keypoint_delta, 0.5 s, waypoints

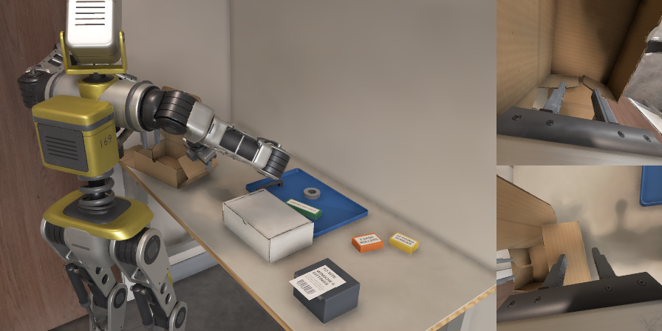R -148 767 1513, 6 82 57, 72 36 -60, 47. L -360 784 1700, 0 100 1, -65 1 -76, 48. Base. Camera 865, 0 46 89, 100 -1 0

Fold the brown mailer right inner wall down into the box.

R465514532483488510493503503 L499509499496499495502500502 B500500500
